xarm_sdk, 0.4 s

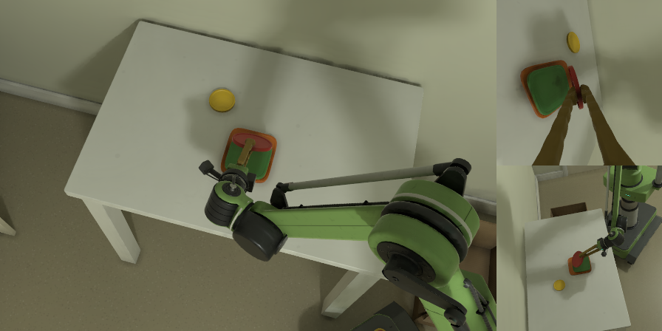R 801 115 111, 59 -61 -53, 37 -38 85, 4. Camera 281 476 1338, 35 -25 -90, -50 -86 4
arm.set_servo_cartesian([800.7, 114.6, 110.5, 121.9, 0.1, 44.6])
arm.set_gripper_position(32)

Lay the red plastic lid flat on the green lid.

arm.set_servo_cartesian([794.4, 123.5, 83.5, 121.9, 0.2, 44.5])
arm.set_gripper_position(0)
